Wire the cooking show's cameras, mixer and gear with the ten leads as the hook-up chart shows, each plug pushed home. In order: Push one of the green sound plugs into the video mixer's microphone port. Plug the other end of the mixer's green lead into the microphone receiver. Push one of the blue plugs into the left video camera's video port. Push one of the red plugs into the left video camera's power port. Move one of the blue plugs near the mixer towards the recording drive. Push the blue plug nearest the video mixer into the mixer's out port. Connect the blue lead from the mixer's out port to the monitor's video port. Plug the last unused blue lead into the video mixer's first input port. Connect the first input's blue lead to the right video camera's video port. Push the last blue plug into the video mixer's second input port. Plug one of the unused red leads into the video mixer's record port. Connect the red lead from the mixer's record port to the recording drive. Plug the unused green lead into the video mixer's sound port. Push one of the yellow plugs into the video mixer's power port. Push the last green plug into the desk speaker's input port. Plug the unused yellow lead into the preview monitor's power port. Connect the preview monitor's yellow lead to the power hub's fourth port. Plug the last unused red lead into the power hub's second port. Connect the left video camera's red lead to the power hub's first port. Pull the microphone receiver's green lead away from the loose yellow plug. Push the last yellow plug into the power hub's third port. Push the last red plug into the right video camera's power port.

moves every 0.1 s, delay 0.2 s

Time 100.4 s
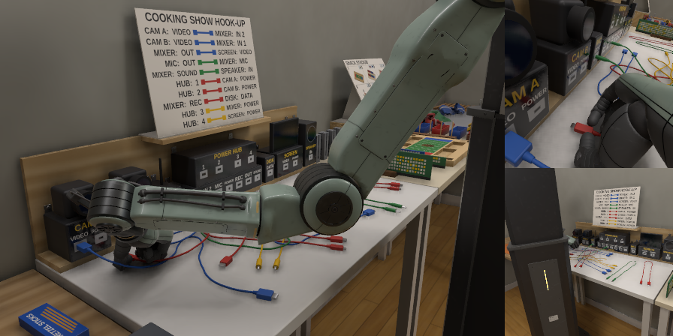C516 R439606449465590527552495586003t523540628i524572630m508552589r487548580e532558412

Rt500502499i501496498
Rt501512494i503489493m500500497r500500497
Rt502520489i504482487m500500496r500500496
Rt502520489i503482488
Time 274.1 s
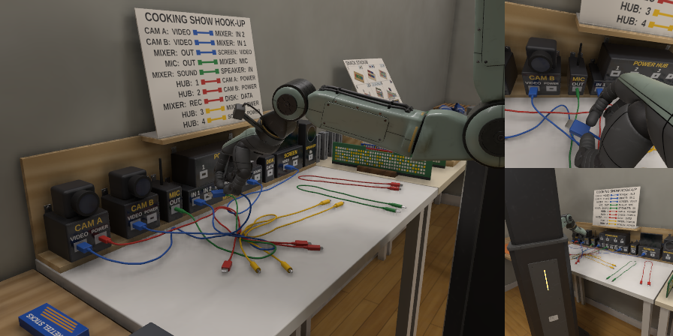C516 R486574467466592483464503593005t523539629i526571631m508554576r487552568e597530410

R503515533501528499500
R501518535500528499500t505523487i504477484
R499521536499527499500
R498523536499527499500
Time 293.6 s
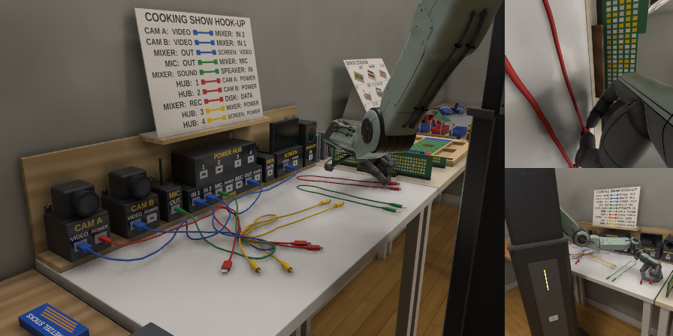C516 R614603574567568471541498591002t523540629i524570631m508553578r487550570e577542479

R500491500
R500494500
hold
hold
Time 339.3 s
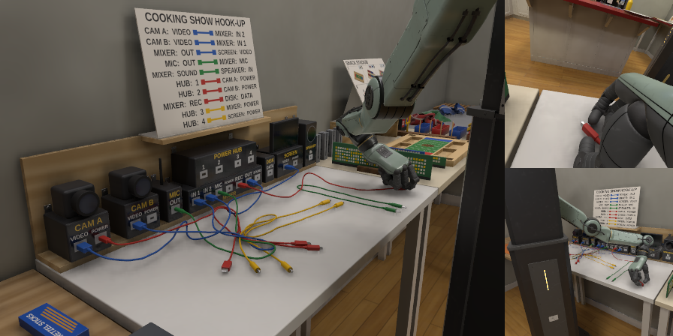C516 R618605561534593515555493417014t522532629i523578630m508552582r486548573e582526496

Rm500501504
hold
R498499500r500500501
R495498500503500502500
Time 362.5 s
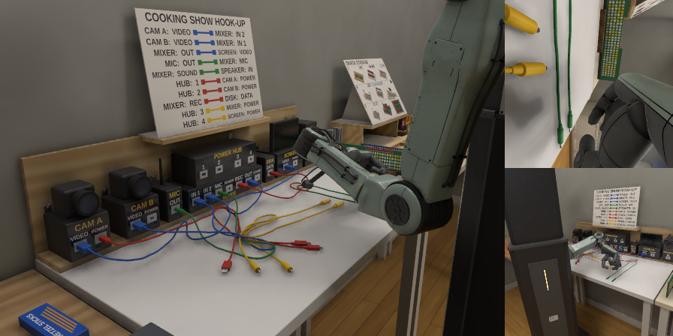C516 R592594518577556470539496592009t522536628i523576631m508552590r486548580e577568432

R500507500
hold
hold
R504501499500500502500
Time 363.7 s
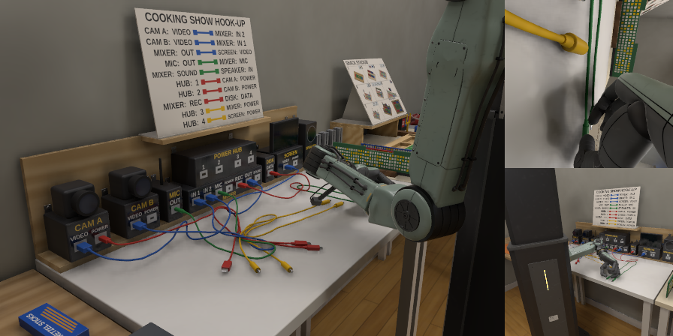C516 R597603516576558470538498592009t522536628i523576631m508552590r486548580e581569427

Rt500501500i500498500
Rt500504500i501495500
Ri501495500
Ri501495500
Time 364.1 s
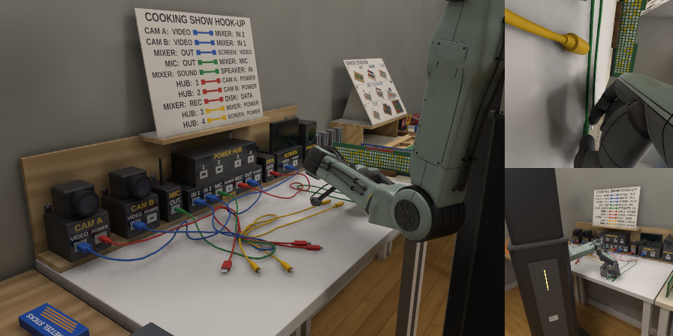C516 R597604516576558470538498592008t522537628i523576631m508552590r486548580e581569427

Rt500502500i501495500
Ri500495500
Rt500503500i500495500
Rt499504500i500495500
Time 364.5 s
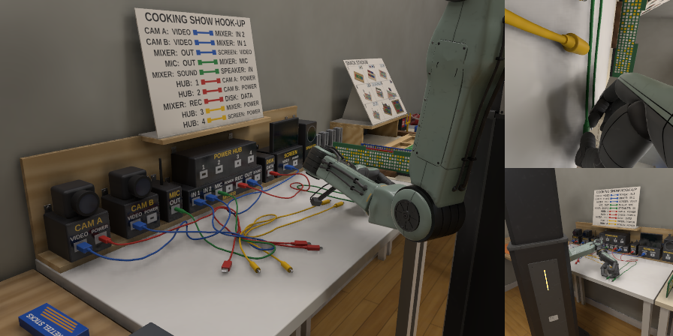C516 R597603516576558470538498592001t523541628i525569631m508553590r486548580e581569427

Rt500503499i501497498
Rt501509495i502491494m500500497r500500497
Rt503514491i503486490m500500496r500500496
Rt503516490i503485490
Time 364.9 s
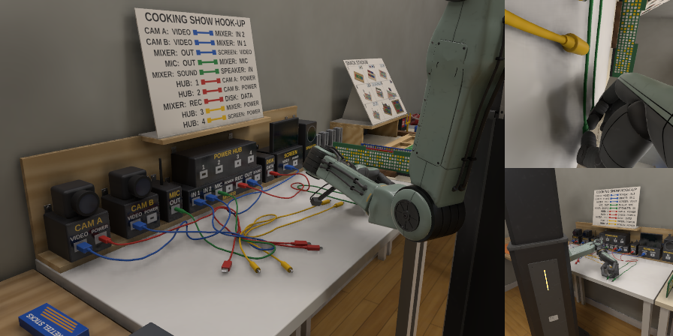C516 R597603516576558470538498592000t522543629i525565631m508552589r486548580e581569427

Rt503517491i503485491m500500496r500500497
Rt502512494i502489494m500500496r500500497
Ri502490495m500500496r500500497
Rt502513493i502489494m500500496r500501497
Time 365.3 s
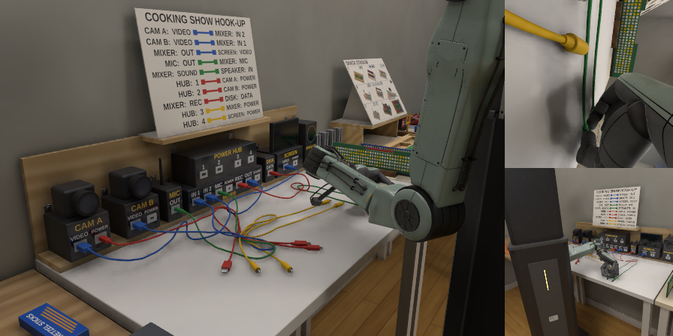C516 R597603516576558470538498592000t522543629i525565630m508553584r486548575e581569427

Rt502515492i502486492m500500496r500501497
Ri502487492r500501497
R500500500t502513493i502489494m500500497r500501497
R500499500t502515492i501486492m500501497r500501497
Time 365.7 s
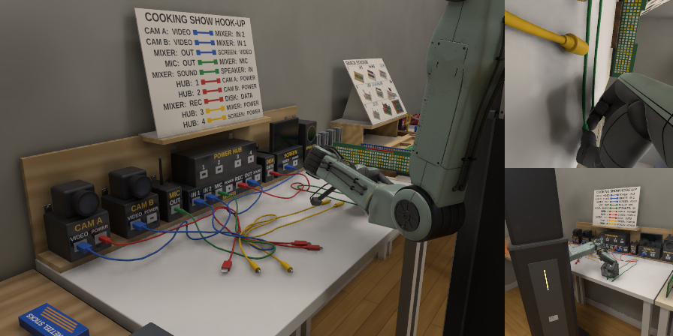C516 R597603516576558470538497592000t522543629i525565631m508553579r486549571e581569427

R500497500t503517490i501484490r500501498
R500491500t502513493i502488493m500501498r500501498
R500487500t502511494i501490494r500502499
R500487499
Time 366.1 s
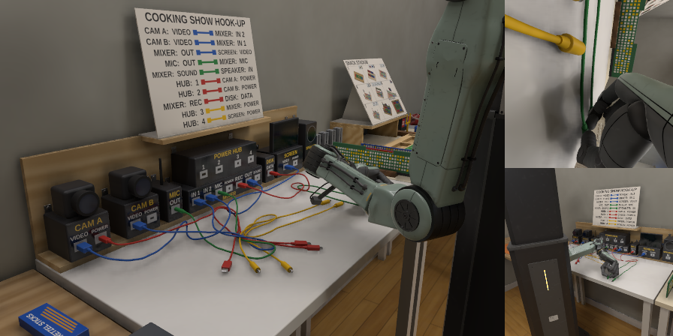C516 R597602516576558470538498592000t522543629i525565631m508554576r486551568e580569427

R500490499
R500495500
hold
hold
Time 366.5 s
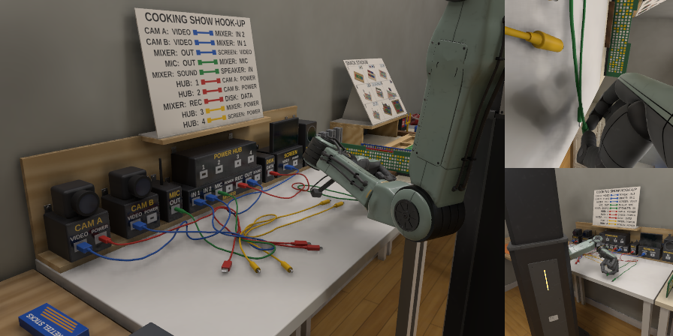C516 R597597516576558470538498592000t522543629i525565631m508554575r486552567e580569427

R500503500499500500500
R500507500
R500512500
R500514500500500501500
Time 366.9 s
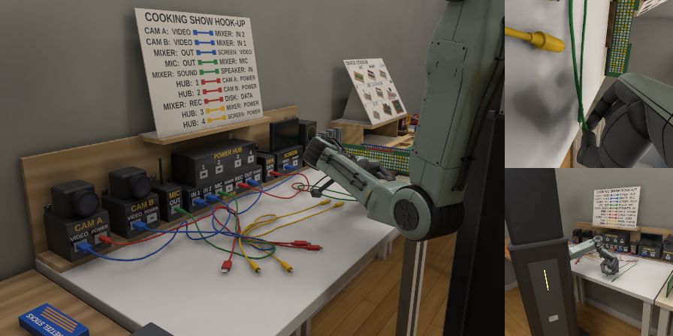C516 R597598516576557469538498592000t522543629i525565631m508554575r486552567e580569427

R500511500
R500506500
R500503500
R500501500
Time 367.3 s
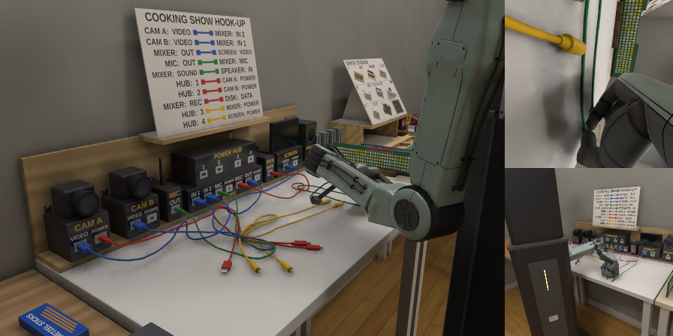C516 R597603516576558469538499592000t522543629i525565631m508554575r486552567e580569427

Rt503514492i502488493m500500501r500499501
Rt503516490i503486491
R500500500t504519489i504484490
hold
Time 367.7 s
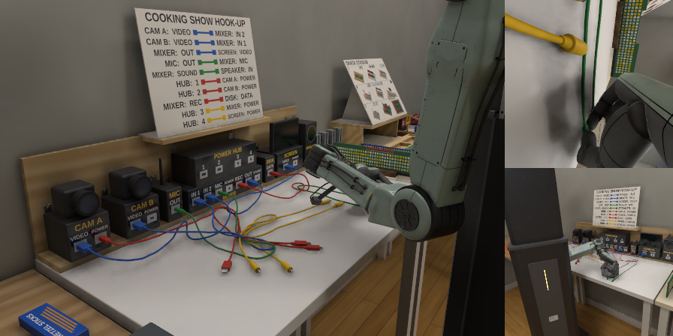C516 R597603516575558469538499592000t522543629i525565631m508554575r486552567e580569427

Rt504520488i504482489
hold
hold
hold
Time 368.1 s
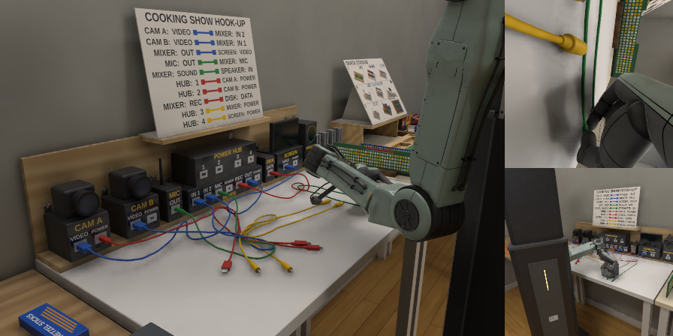C516 R597603516575558469538499592000t522543629i525565631m508554576r486552568e580569427

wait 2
Rt504519489i504483490
Rt502510495i502492495
Rt500499500i500499500
Ri500501500
Rt500499500
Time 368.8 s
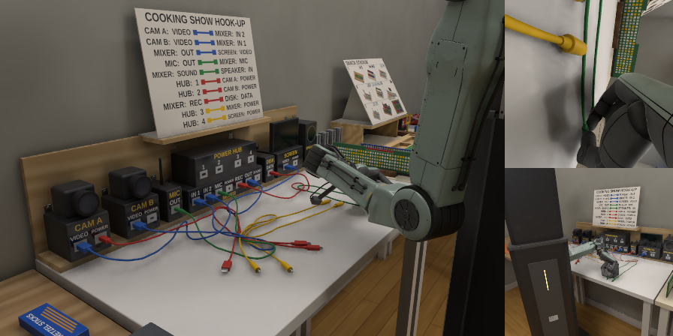C516 R597603516575558469538499592000t522543629i525565631m508554576r486552568e580569427

Rt500499500i500502500
Rt500498500i500502500
Rt500494500i499507500m500500501r500499501
Rt500496499i499507499m500499506r500498506
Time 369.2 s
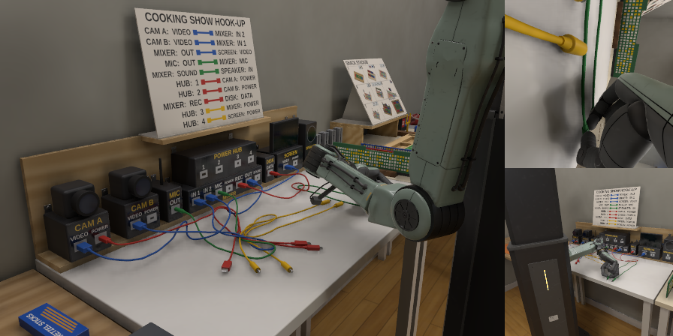C516 R597603516575558469538499592000t522542629i525566631m508554576r486552568e580569427

Rt500498499m500500507r500497508
Rt501502500m500500507r500498508
R499500500m500500507r500499506
R497500501t500502500m500500503
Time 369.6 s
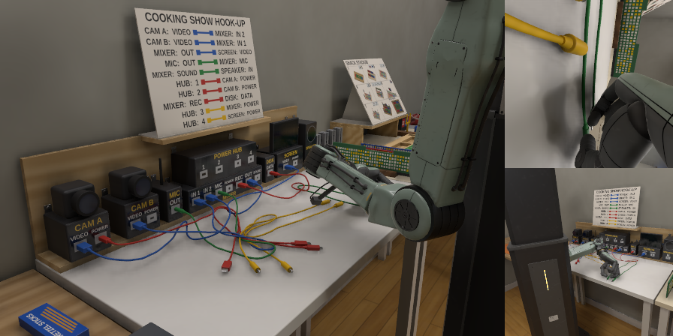C516 R597603516575558469538499592007t522538628i524573631m508553582r486549574e580569427

R497501501i500499500m500500503r500500502
Rm500500502
R500500500r500500501
Rm500500502
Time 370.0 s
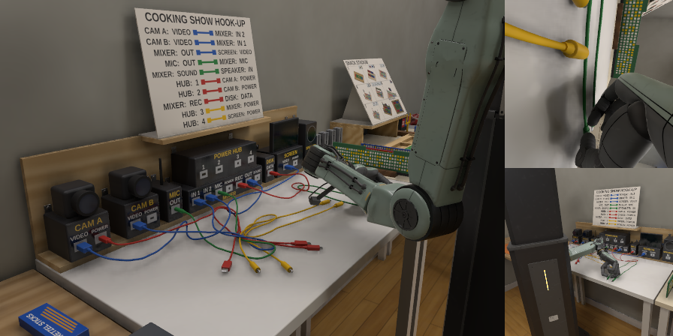C516 R596604517576558469538499592005t522540628i524573631m508553587r486548579e580569427

Rt500499500m500499502
Rt500503500i500496500
Rt500504500i500495500
Ri500495500
Rt500503500i501495500
Rt500503500i501495500
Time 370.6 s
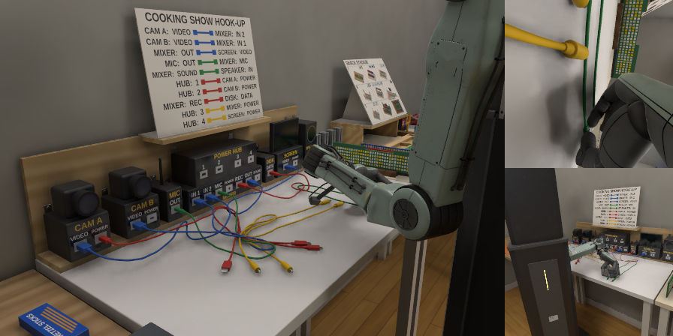C516 R596604517575558469538499592000t522542628i524570631m508552590r486548580e580569427

Rt500499500i500499499
Rt501507496i501493495m500500498r500500498
Rt503515491i503486490m500499496r500500496
Rt503520488i504481488
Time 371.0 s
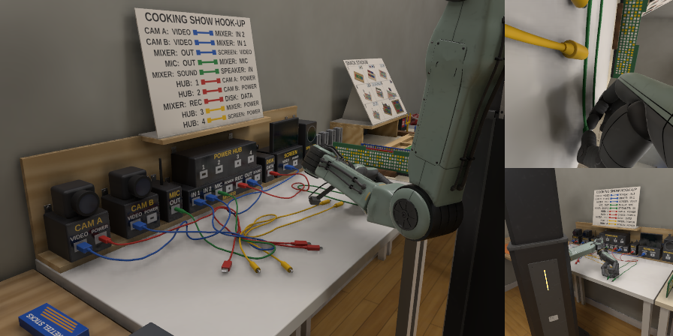C516 R596604517575558469538499592000t522544629i525567631m508552590r486548580e580569428

Rt503518489i504483489m500500496r500500496
Rt502515492i503486492m500500496r500500497
Rt502511494i502490494m500500496r500500497
Rm500500496r500501497
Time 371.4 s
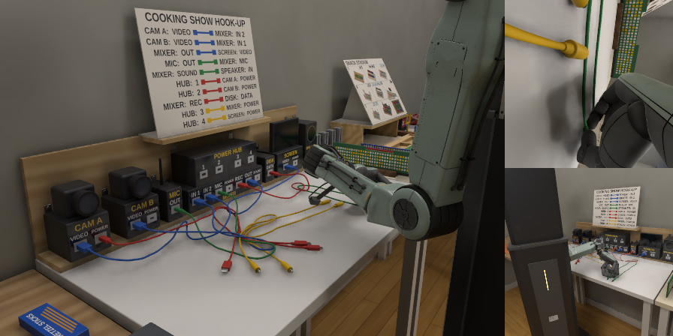C516 R596604517575558469538499592000t522544628i525566630m508551586r486548575e580569427

Rm500500496r500501497
hold
Rt502514493i503488493m500500497r500501497
R500499500t501513493i502488494m500501497r500501497
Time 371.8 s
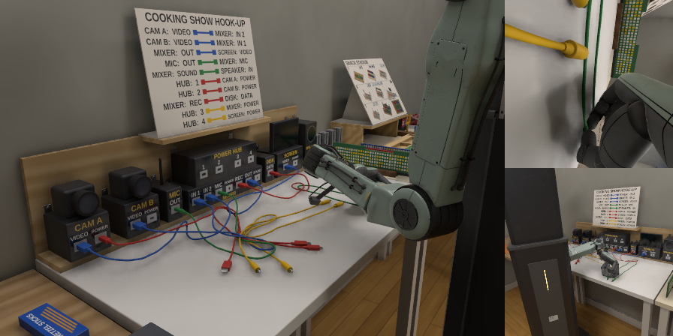C516 R596604517575558469538499592000t522544629i525566630m508552580r486549571e580569427

R500498500t502514493i501487493
R500495500t503516491i500485491m500502498r500502499
R500488500t502512494i502489494r500502499
R500487500t502511494i502490494
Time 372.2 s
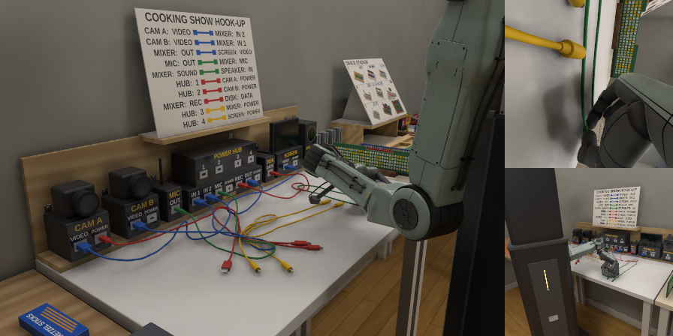C516 R596603517575558469538499592000t522544629i525566631m508552577r486550568e580569427

R500489500
R500493500
R500497500
hold
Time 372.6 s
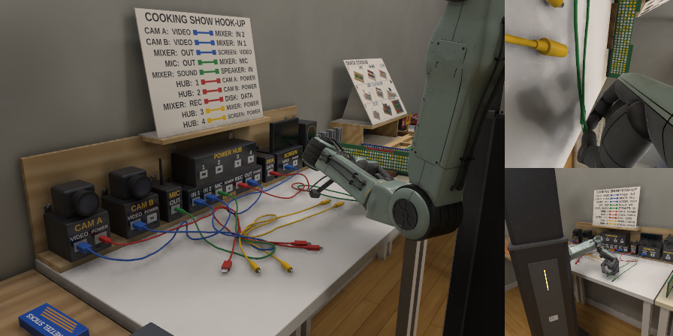C516 R596598517575558470538499592000t522544629i525566631m508554576r486552567e580569428

hold
R500499500500499500500
R497495502500494500500
R494490506500487500500
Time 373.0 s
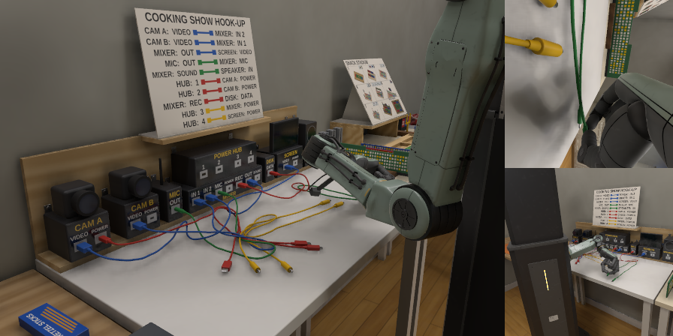C516 R596597517576558470538499592000t522544629i525566631m508554576r486552567e580569428

R491488512501480499500
R490487518501475499500t503513492i503488492
R490488522501473500500t503516491i503485491
R490490523502472500500t503518489i502483489
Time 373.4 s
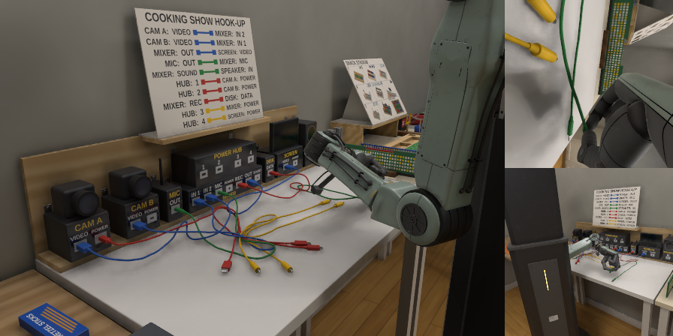C516 R593593522581557488515498599000t522544629i525566631m508554576r486552567e582570423

R490491524502471500500t503520488i500481487
R489491523502471501500t504522486i503479485
R486491520502472501500t505523485i504478484
R483492516503472501500t505525485i505477484
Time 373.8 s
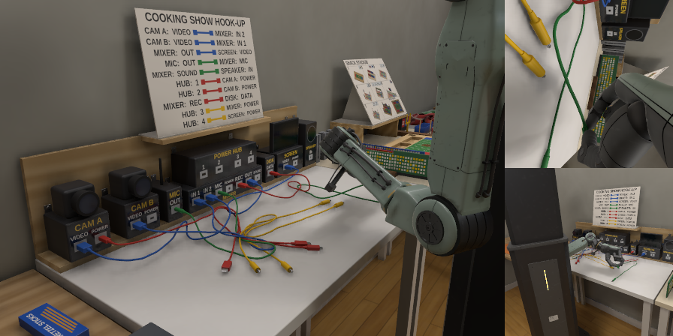C516 R588588534578557524473497596000t522544629i525566631m508554576r486552567e586570415

R481493511503474502500
R480495506502476502500
R480495505502478502500
R481496505502480502500
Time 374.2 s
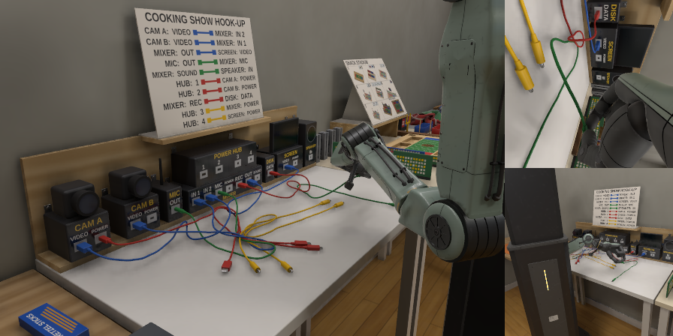C516 R579585541562557554438494578000t522545629i525566632m508554576r486552567e588570408

R482497505501482502500
R483497504501482502500
R482496504501481502500
R482496505501481502500
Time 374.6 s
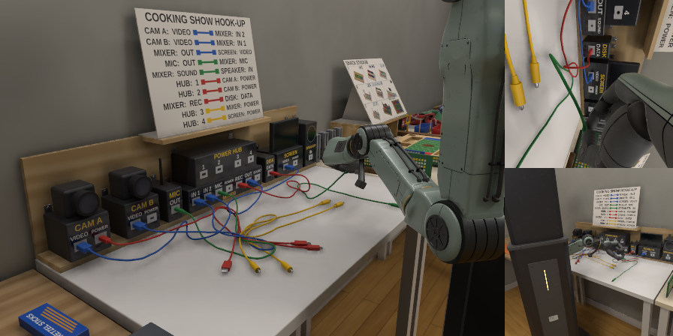C516 R570583544542557571418491556000t522545629i525566632m508554576r486552567e587570406

R481497505500480502500
R479499504500479503500
R478501503500478503500
R476502503500475503500
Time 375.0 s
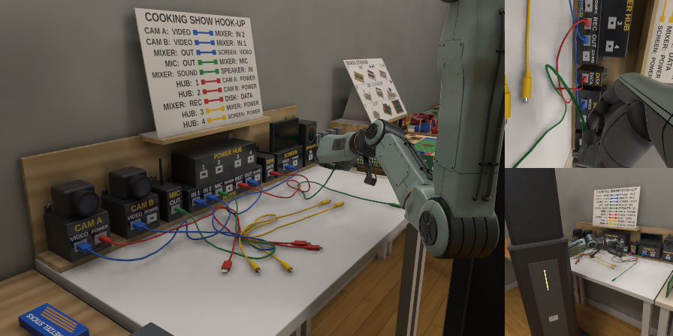C516 R561582546518557580405489529000t522545629i525566632m508554576r486552567e586570410

R473503502500473504500
R471503502499472504500
R471504502498471504500
R471506503498471504500
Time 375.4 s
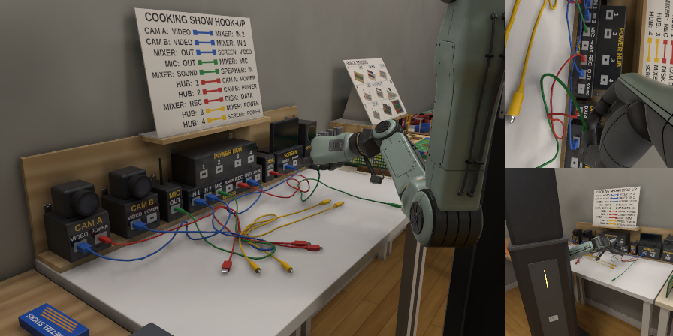C516 R548583547485556581402484492000t522545629i525566632m508554576r486552567e586570420

R471508503498471503500
R472510503498472502500
R473512503498474501500
R474513504498477501500
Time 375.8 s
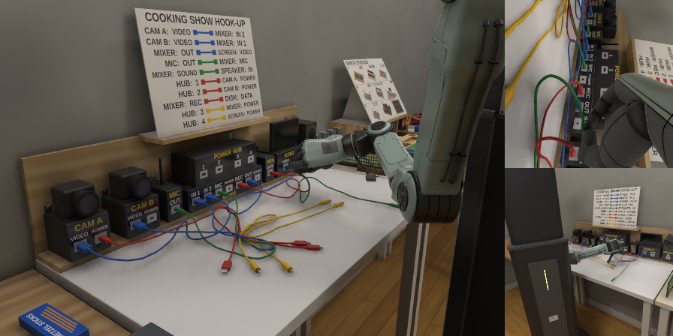C516 R533586548450555566415480452000t522545629i524566632m508554576r486552567e586567440

R475512505498480500500
R477511506498483500500
R479508510499490500500
R483505511
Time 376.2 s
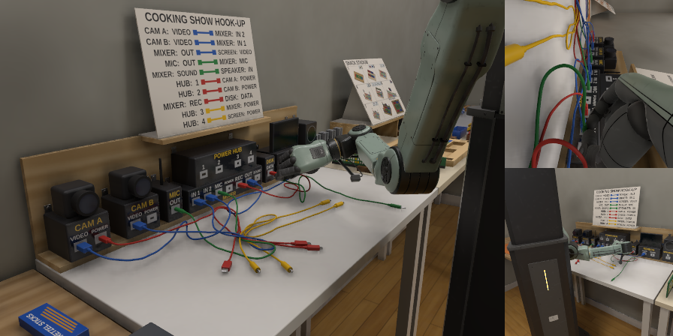C516 R521591549430556545435478427000t522545629i525566632m508554576r486552567e584560460

R489502508
R494500504
R498500501t505522485i505479485
Rt504518488i504482488m500501498r500500499
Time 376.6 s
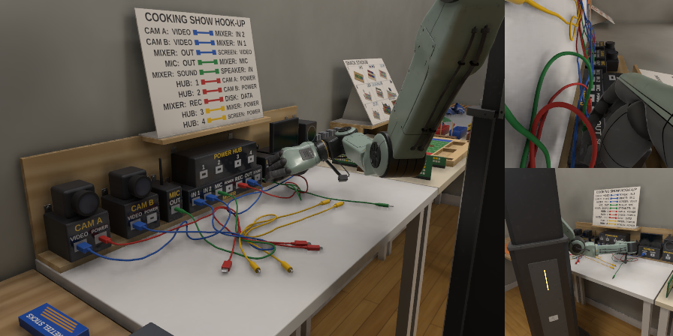C516 R514593553427556540440477423000t522545629i524566632m508554576r486552567e581554471

Rt504514491i503486491r500501498
Rt503512493i502488493r500500499
R500500501499499500500t503512493m500500501
R498500503499497499500r500500501
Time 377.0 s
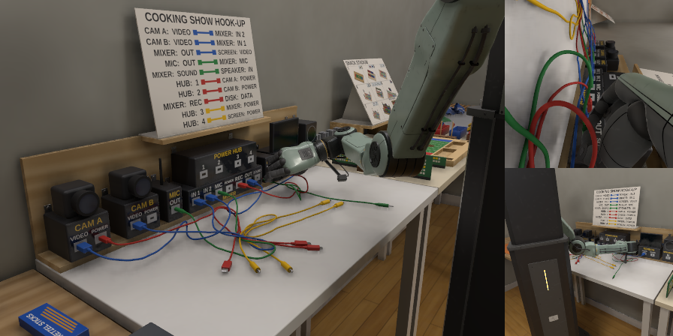C516 R514594553428556540440477424000t522545629i525566632m508555574r486553566e580554471

R496499505499495499500
R495499505499495498500
R496499504499496498500r500499501
hold
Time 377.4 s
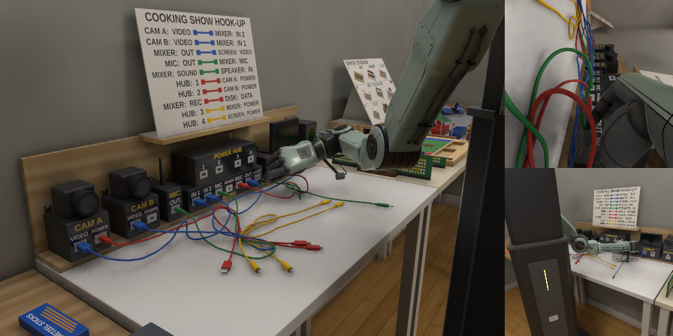C516 R513593554426557536444477421000t522545629i524566632m508555575r486553567e580551476

R500499500500499500500
hold
hold
R500500501501500501500
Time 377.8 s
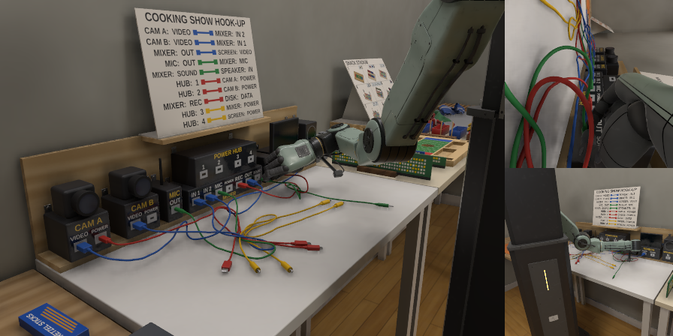C516 R512593555426558533446477419000t522545629i524566632m508555575r486552567e578548479

R499500501502499503500
R498499502
R497500503501500501500
R496500502
